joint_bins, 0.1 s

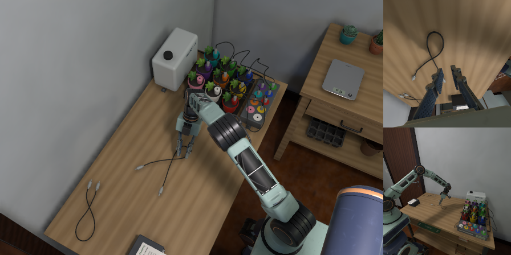R joints 17 54 -22 82 41 70 25, 515 -178 101, -4 44 -90, -99 -15 -3, 24. Torso joints 400. Base. Camera 179 416 1511, 22 -44 -87, -89 -46 0

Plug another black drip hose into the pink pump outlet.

130 139 134 118 136 139 132 45 128 128 128 128
